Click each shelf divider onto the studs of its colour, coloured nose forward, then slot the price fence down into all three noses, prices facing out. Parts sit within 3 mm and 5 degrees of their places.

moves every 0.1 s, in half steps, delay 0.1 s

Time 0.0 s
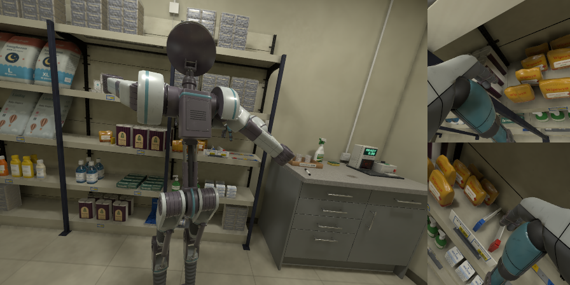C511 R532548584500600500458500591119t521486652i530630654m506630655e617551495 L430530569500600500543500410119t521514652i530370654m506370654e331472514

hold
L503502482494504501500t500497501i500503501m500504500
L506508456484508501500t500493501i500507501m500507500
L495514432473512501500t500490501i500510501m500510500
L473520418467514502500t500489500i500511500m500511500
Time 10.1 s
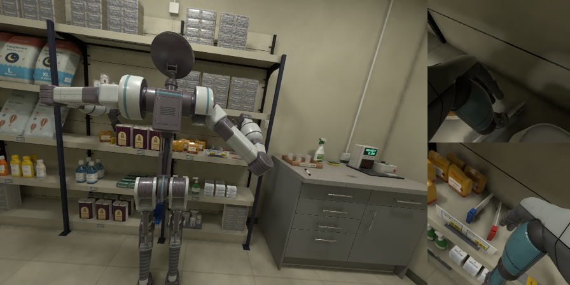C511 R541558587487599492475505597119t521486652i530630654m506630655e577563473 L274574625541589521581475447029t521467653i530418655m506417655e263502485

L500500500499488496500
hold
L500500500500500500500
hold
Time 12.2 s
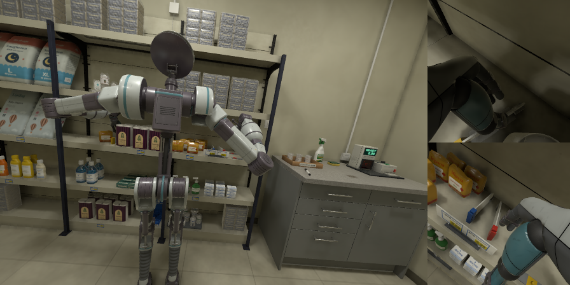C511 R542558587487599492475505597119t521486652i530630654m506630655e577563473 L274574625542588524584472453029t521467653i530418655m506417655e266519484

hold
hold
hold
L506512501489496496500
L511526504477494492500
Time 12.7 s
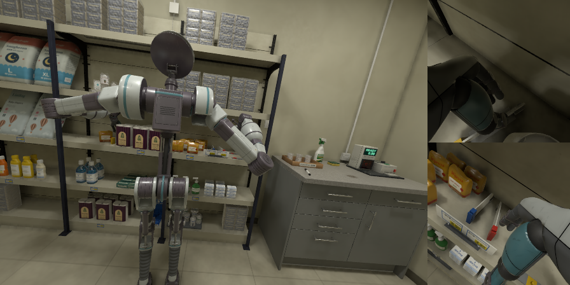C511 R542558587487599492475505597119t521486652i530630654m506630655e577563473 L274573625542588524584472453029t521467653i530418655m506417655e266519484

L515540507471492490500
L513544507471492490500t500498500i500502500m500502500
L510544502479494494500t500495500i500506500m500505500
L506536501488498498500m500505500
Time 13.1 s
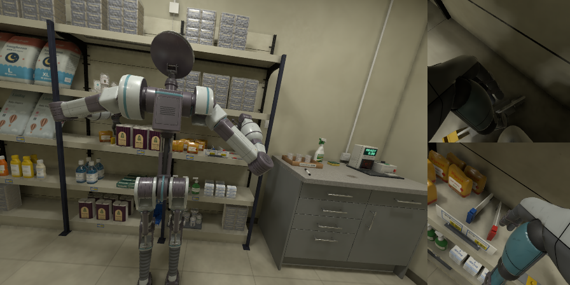C511 R542558587487599492475505597119t521486652i530630654m506630655e577563473 L277581625547588511584459464028t521467653i530418655m506418655e269524494

L502528498i500506500m500505500
L500520498t500497501i500506500m500505500
L500512500t500497501i500506500m500505500
L500504502t500496500i500506500m500505500
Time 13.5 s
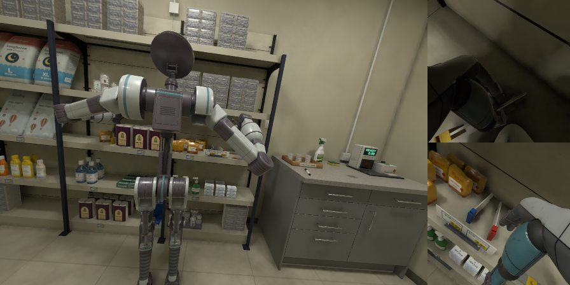C511 R541558587487599492475505597119t521486652i530630654m506630655e577563473 L278587625548587507584456467017t521462653i530425655m506424655e270527497

Lt500494500i500506500m500505500
Lt500494500i500506500m500505500
Lt500499500i500501500m500505500
Li500501499m500506500
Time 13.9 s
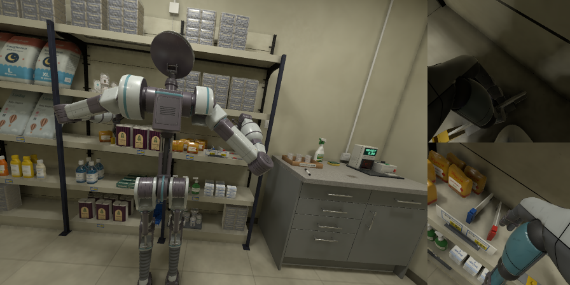C511 R542558587487599492475505597119t521486652i530630654m506630655e577563473 L278587625548588507584457467007t521458654i530431656m506430655e270527497

Lt502479493i499515494m500506497
Lt505460482i499527487m501511493
Lt508447470i499535481m501515490
Lt507450471i499534481
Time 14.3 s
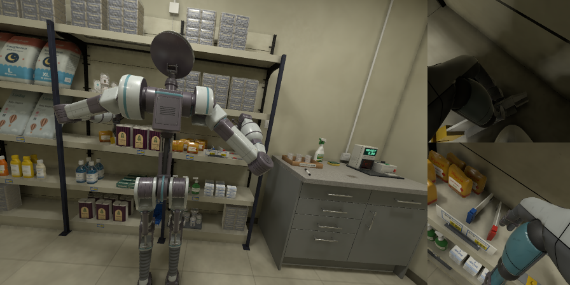C511 R541558587487599492475505597119t521486652i530630654m506630655e577563473 L277587625548588507584457467000t522454653i529435654m506434654e270527497

L500500498
L498484498506504501500t507452472i499535480
L494464497515510505500
L486446487530518512500
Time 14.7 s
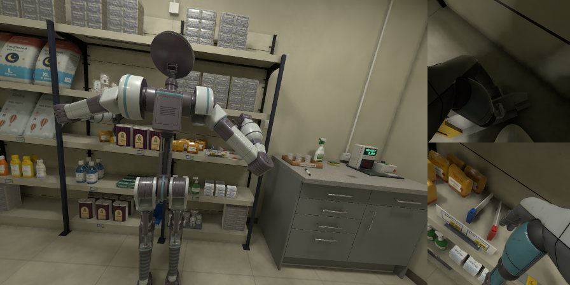C511 R542558587487599492475505597119t521486652i530630654m506630655e577563473 L278586625548588507584457466000t522451652i530434655m506434654e270526496

L481438472539524518500
L474434442541522520500
L471434417537516521500
L472446399527510519500
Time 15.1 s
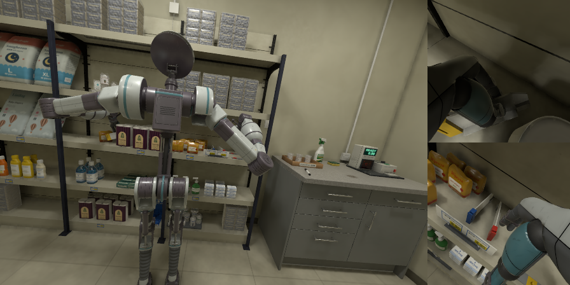C511 R541558587487599492475505597119t521486652i530630654m506630655e577563473 L273574620539589522581478445000t522451652i530434655m506433654e265517478

L476460392517504517500t507454473m501517490
L480472388507502516500
L489476388501502516500
L496478389492504519500e521392423
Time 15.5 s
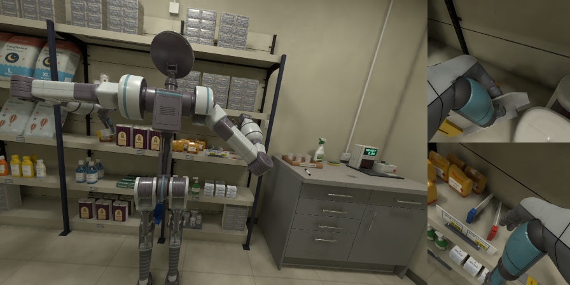C511 R541558587487599492475504597119t521486652i530630654m506630655e577563473 L268565599528590533580498440000t522451652i530434655m506433654e263493452

L506476391486506522500
L514476395481508525500
L521478400477508524500
L522480419476508520500
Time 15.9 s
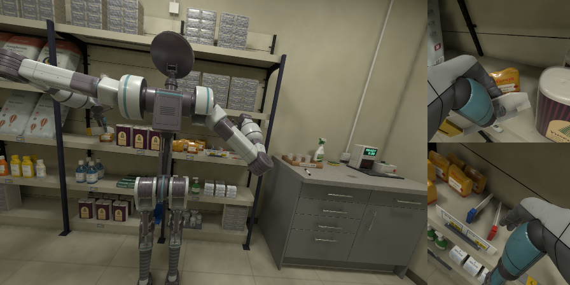C511 R541558587487599492475505597119t521486652i530630654m506630655e577563473 L268560576514596526577506437000t522451652i530434655m507433654e269471437

L518486438479506516500
L510492467488504510500
hold
L498500500t507454474i498536479
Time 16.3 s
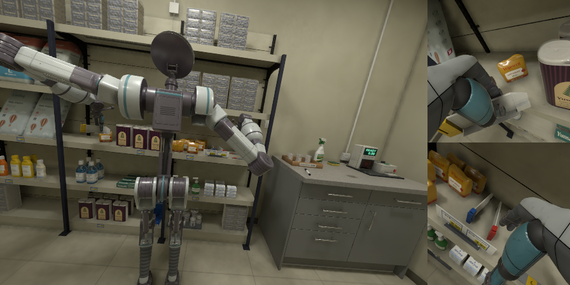C511 R542558587487599492475505597119t521486652i530630654m506630655e577563473 L272557562503599513574507433000t522451652i530434655m507433654e273461431

L498500500498500500500
L498500500
B499499500
B498497499
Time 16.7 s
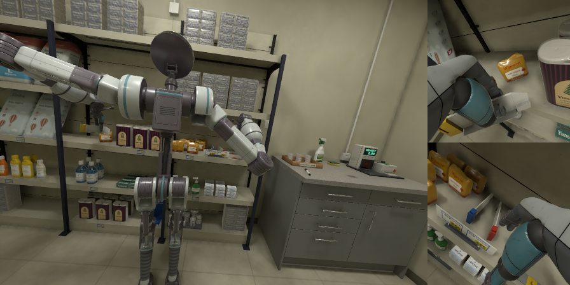C511 R541558587487599492475505597119t521486652i530630654m506630655e577563473 L272557562503599513573506432000t522451652i530435655m507433654e273461431

B497494498
B495492498
B493489497
B492487496
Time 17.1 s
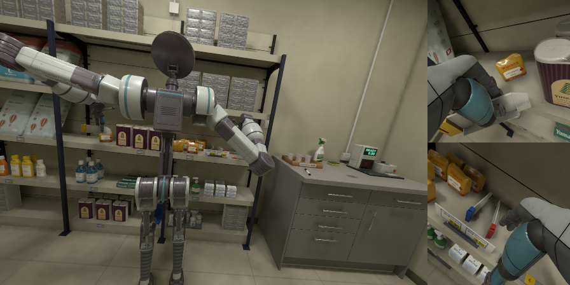C511 R544558586487599492475505597119t521486652i530630654m506630655e579563471 L274557562503599512573506432000t522451652i530435655m507433654e275461431

L502498498 B491485496
B490483496
B488481495
B487479493
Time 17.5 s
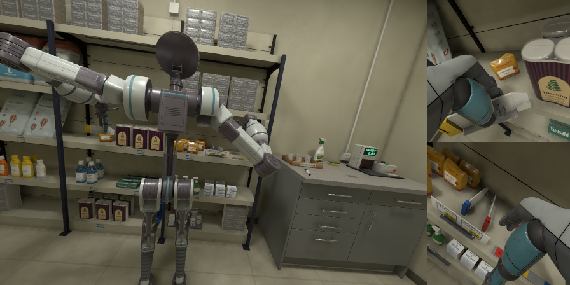C511 R552558582487599492476505597119t521486652i530630654m506630655e586563468 L282557561503599512572506431000t522451652i530435655m507433654e281461431

B486477493
B484474493
B483472493
B482471492
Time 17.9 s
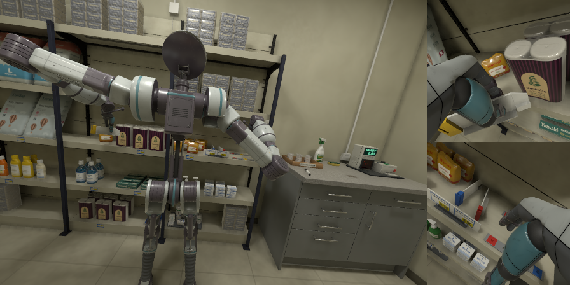C511 R565558576487599492478505598119t521486652i530630654m506630655e597563461 L294557561504599512571506430000t522451652i530435655m507433654e291461430

B481470491
Lt507455474i498537478 B480468490
B479466490
B479465490
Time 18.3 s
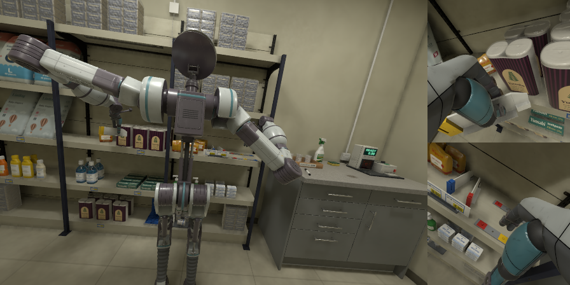C511 R582558568486599493481505598119t521486652i530630654m506630655e610563452 L311557560504599512569506428000t522451652i530435654m507433654e304461429

B478464490
B477463490
B476461489
B475460489
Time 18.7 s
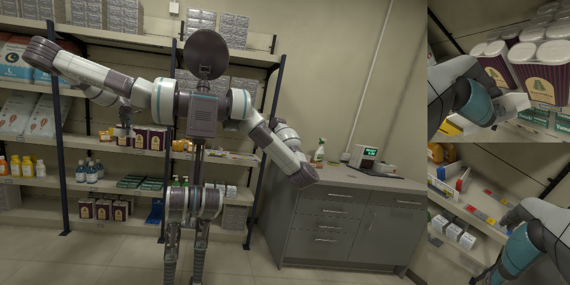C511 R601558559486599493484505599119t521486652i530630654m506630655e626563442 L330557558504599512567506426000t522451652i530435654m507433654e320461428

B475460489
B475460489
B475459488
B474458488
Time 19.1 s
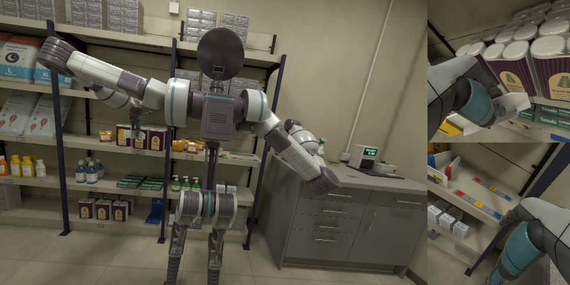C511 R623558547486599494487505599119t521486652i530630654m506630655e644563429 L352557555504599512565506424000t522451652i530435654m507433654e337461425

B474458488
B474458488
B474458488
B474459488
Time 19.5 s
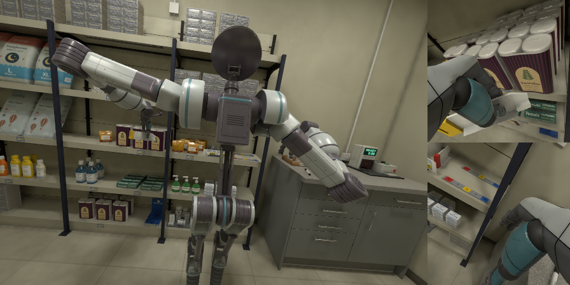C511 R645558534486599494490505599119t521486652i530630654m506630655e662563415 L374557551505599512562506422000t522451652i530435654m507433654e355461422

B474459488
Lt507455475 B475459488
B475460489
B476461489
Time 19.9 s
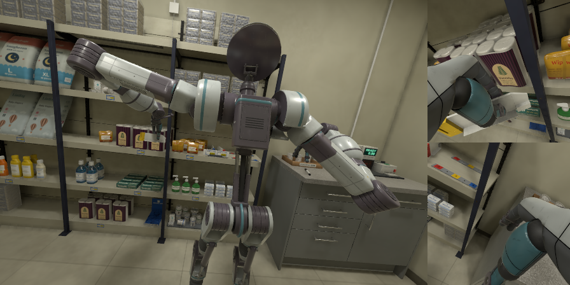C511 R666558520486599495494505600119t521486652i530630654m506630655e679563401 L396557547505599512559506420000t522451652i530435654m507433654e372461419

B476461489
B477462489
B477463490
B478465490
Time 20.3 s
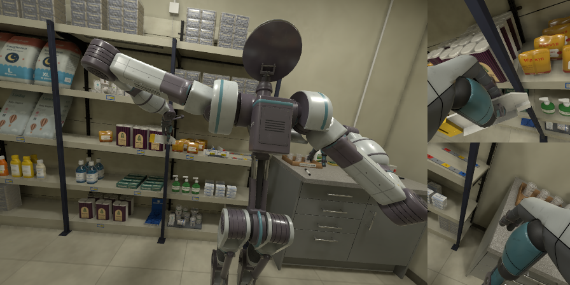C511 R685558506485599495497505600119t521486652i530630654m506630655e694563387 L417557542506599512557506418000t522451652i530435654m507433654e389461415

B479466490
B480467491
B481469491
Li498538477 B482471492
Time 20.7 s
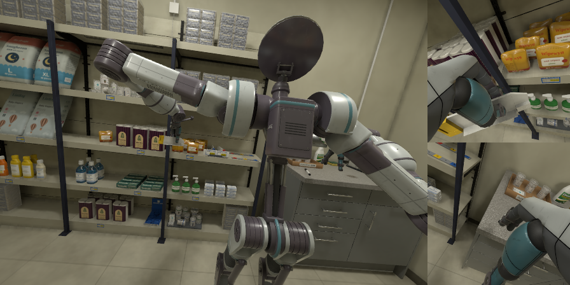C511 R702558494485599495500505600119t521486652i530630654m506630655e708563375 L435557537506599511554506416000t522451652i530435654m507433654e403461411

B483472492
B484474493
B485476493
B486478494
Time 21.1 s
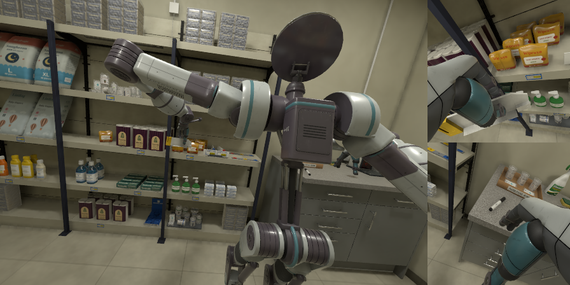C511 R716558483485599496502505600119t521486652i530630654m506630655e719563364 L449557533506599511552506415000t522451652i530435654m507433654e415461407

B488480494
B489482495
B490484496
B492487496
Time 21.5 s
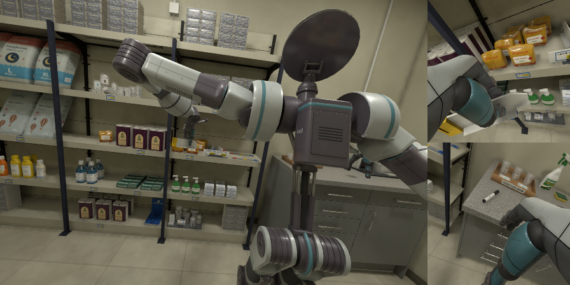C511 R726558475485599496504505600119t521486652i530630654m506630655e726563356 L460557529506599511551506414000t522451652i530435654m507433654e423461405

Lt507456476 B494489497
B495491497
B496494498
B497496499
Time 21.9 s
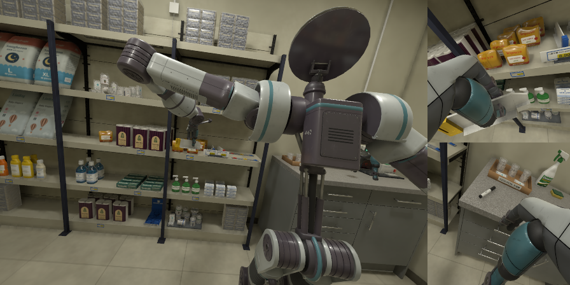C511 R731558471485599496505505600119t521486652i530630654m506630655e731563352 L466557528506599511550506414000t522452652i530435654m507433654e428461403

hold
hold
hold
hold
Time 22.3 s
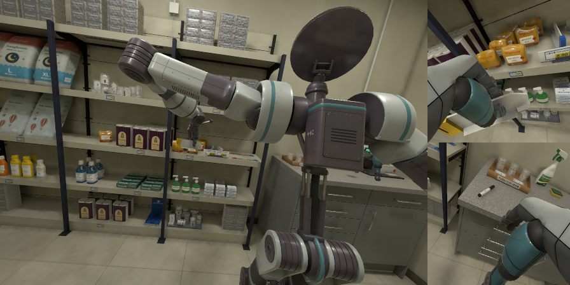C511 R732558470485599496505505600119t521486652i530630654m506630655e732563351 L467557527507599511550506414000t522452652i530435654m507433654e429461402

hold
hold
L522508514497492493500
L545516533495484485500
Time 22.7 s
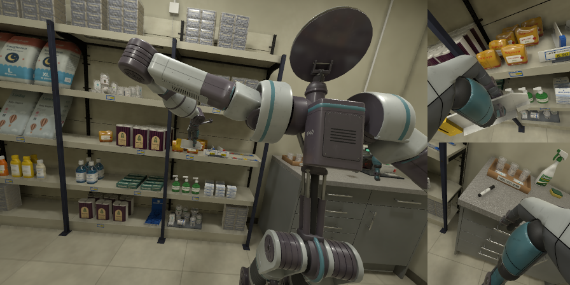C511 R732558470485599496505505600119t521486652i530630654m506630655e732563351 L467557527507599511550506414000t522452652i530435654m507433654e429461402

L566528549492478478500
L575530557490476476500
L582532560493474474500
L584528561495474475500
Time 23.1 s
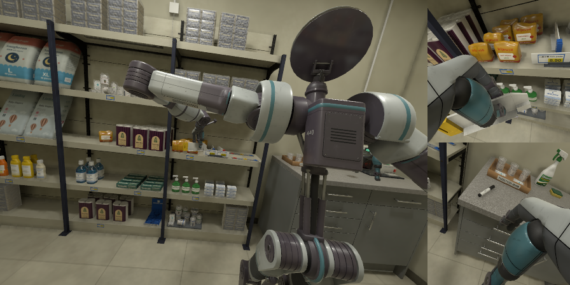C511 R732558470485599496505505600119t521486652i530630654m506630655e732563351 L479562536519598508562494422000t522452652i530435654m507433654e426478415

L584526561494476477500
L584526561494478478500
L584526563495478481500
L586526563495478483500
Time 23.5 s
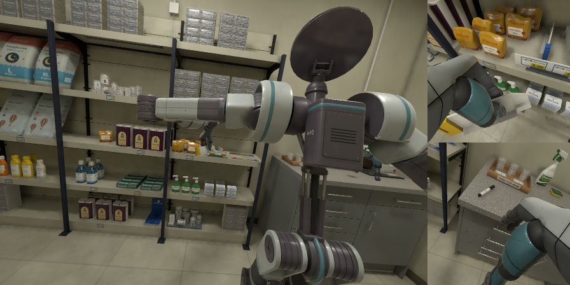C511 R732558470485599496505505600119t521486652i530630654m506630655e732563351 L497568548535593509572479434000t522452652i530435654m507433654e429505433

L586524563495480485500e552594593
L585520565495480485500
L583516567494480489500t507456477i498539476
L583518567492482490500
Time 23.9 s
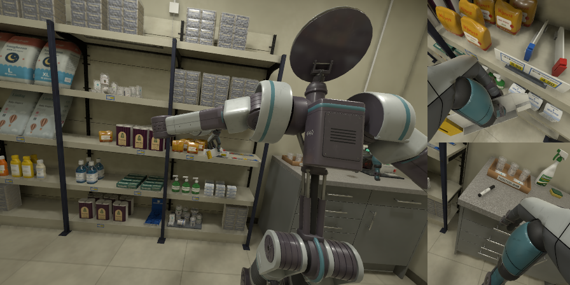C511 R732558470485599496505505600119t521486652i530630654m506630655e732563351 L515572562545589512578467447000t522452652i530435654m507433654e439525453

L585516569491482492500
L584512571491482496500
L582510573492484499500e592536597
L582508574492484500500e596522595
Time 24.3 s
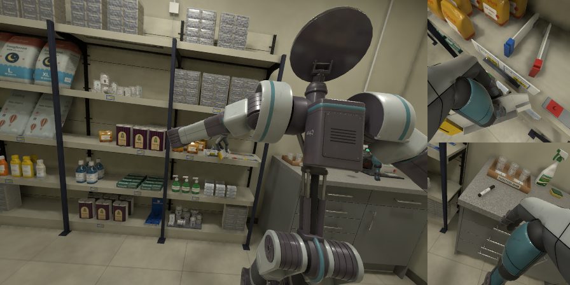C511 R732558470485599496505505600119t521486652i530630654m506630655e732563351 L533576577549586512582459460000t522452652i530435654m507433654e456539473

L579506576491482504500e602514595
L579504578491482506500e608506594
L578504580492484509500
L576504582493484513500
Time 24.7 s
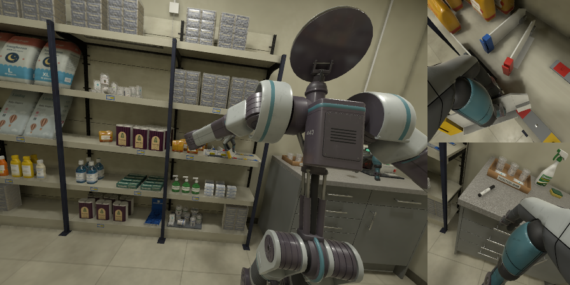C511 R732558470485599496505505600119t521486652i530630654m506630655e732563351 L549577593546588512587458474000t522452652i530435654m507433654e477542493

L577504580497482518500
L578504580498480522500
L580506580501480529500e645460574
L579510578505478538500e656452568
